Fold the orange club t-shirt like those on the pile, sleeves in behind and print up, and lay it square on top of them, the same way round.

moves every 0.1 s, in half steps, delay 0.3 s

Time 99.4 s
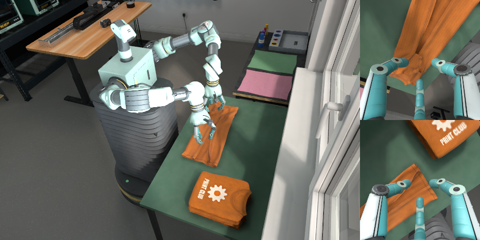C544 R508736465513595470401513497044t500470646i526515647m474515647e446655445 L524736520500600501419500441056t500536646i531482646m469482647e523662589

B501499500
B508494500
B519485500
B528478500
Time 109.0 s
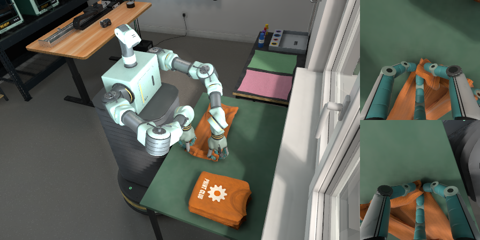C544 R487773484500600499491501600017t500482643i513508643m487508643e462690423 L524772466500600499418499442016t500518644i514492644m487492643e518693534

R500502504t500501500i498498499
Ri497498499m501498500 L500502504i498501500
hold
R498502502m501499500 Lt500498500m502502499
Rt500501501 Li498501499
Rm501499500
Lt500498500i498501499
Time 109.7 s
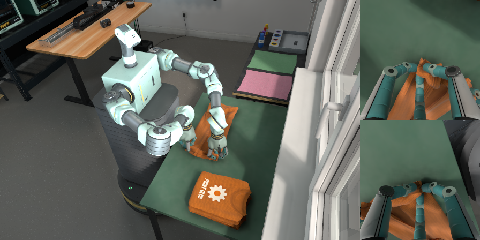C544 R487772484500600500491500600012t500484643i511506643m489507643e462690424 L524772466500600500418500442012t500515644i511494644m489493644e518693534

Rt500502500m502498499 Lm503502499
Ri498499500
hold
Ri497498499m502498500 Lt500498500i498501499
hold
Rt500502500
Rm503498499 Lm503503499
Ri497498499 Li497502500
hold
Lt500498499i497502499
Rt500503500 Lt500497499m504503498
Ri497498498
Li497501499
Ri496498498m503497499
Rt500505498i494496497m506496497 Lt500496499i495502498m506504497
R498500504t500511495i487492492m513492492 L500500504t500490496i488507493m513508493
R498496504t500515492i482489488m518489488 L500494504t500485493i483510488m518511488
R498490504 L500488504m518511488
R500484506m517489488 L500482506t500486493i483509489m518511488
R500478506t500514493i482490488 L500476506
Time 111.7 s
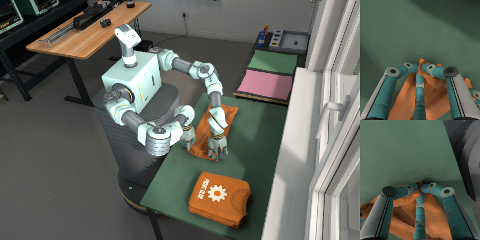C544 R487772484500600500491500600007t500486644i509505644m491506644e462690424 L524772466500600500418500442007t500513644i509495643m490494644e518692534

R499472508 L501472508
R501468508 L501468508t500486492i483509488m519512487
R503466510t500515492 L503466510
R505464512 L503464512
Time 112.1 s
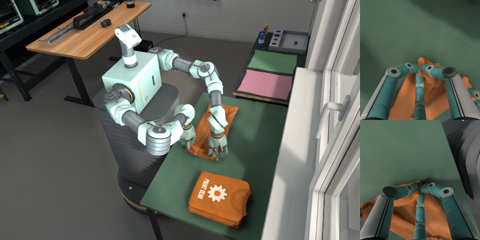C544 R488770484500600500491500600005t500487644i508504644m492506643e462689424 L524770467500600500418500442005t500511644i508496643m491494644e518691534

R505462514e505472510 L505462514
R505460516 L505460516
R505460516m517488488 L505460518
R507460519 L507460521
